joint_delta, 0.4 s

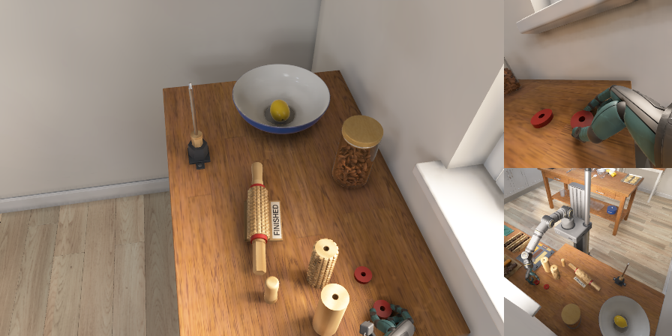R joints -6 70 -6 54 91 43 -43, 693 191 12, -3 82 -57, 100 4 -1, 20, tips 13 16 105, 13 60 105, 5 36 56. Torso joints 572. Base. Camera 336 -124 924, 12 64 -76, 98 -18 1

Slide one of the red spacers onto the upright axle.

R492429491548478505534485t501513497i501488497m500500498 B500500500
